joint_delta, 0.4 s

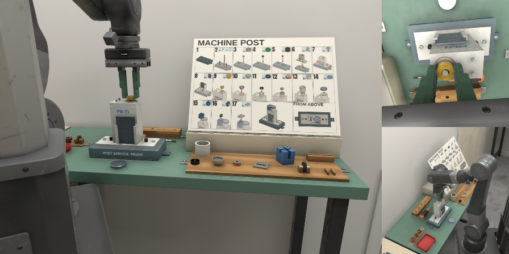R joints 38 8 107 0 65 -7, 265 -247 177, 0 0 -100, 52 85 0, 22. Torso joints 384. Camera -490 -96 303, 88 -39 -28, -40 -91 -1

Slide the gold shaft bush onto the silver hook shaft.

R502506505500488498490
